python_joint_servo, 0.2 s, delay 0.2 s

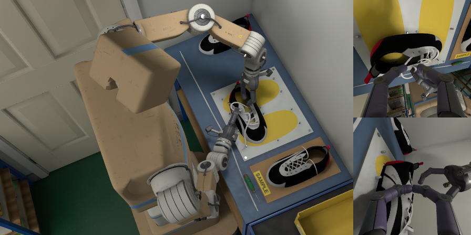R joints 11 -1 -73 52 27 24 36, 369 96 78, 68 73 -4, 18 -11 98, 0, tips 0 -7 131, 0 5 132. L joints 84 3 -120 54 -56 30 -124, 417 104 110, -22 -24 -95, 0 -97 24, 21, tips 0 19 146, 0 -18 146. Torso joints 620. Base. Camera 51 -580 1660, 5 43 -90, 92 -37 -12
right.servo_j([0.200, -0.017, -1.268, 0.904, 0.472, 0.417, 0.627])
right.gripper.move(0.000)
right.move_thumb(0.000, -0.007, 0.131)
right.move_index(0.000, 0.005, 0.132)
left.servo_j([1.471, 0.057, -2.094, 0.938, -0.986, 0.531, -2.168])
left.gripper.move(0.021)
left.move_thumb(0.000, 0.019, 0.146)
left.move_index(0.000, -0.018, 0.146)
torso.move(0.620)
base.move(0.000, 0.000, 0.000)

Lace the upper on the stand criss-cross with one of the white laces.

right.servo_j([0.199, -0.056, -1.297, 0.817, 0.535, 0.478, 0.513])
right.move_thumb(0.000, -0.001, 0.127)
right.move_index(0.000, -0.006, 0.125)
left.servo_j([1.471, 0.058, -2.093, 0.941, -0.985, 0.529, -2.167])
left.move_thumb(0.000, 0.019, 0.145)
left.move_index(0.000, -0.019, 0.146)
